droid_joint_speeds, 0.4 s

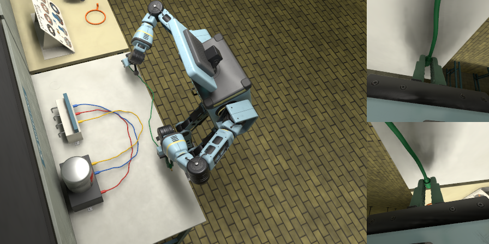R joints 120 80 -120 130 -129 94 -46, 365 -477 51, 12 -54 -84, 98 19 1, 13. L joints 119 36 -117 125 -102 101 -3, 377 257 53, 3 54 -84, -100 4 0, 13. Torso joints 438. Base. Camera 773 802 1725, -30 -40 -87, -91 40 13

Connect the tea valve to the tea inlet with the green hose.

[0.03, -0.47, 0.08, -0.05, 0.04, -0.08, -0.19, 1.00, 0.16, -0.06, -0.07, -0.13, -0.25, -0.16, -0.74, 1.00, 0.001, 0.000, 0.000, 0.000]
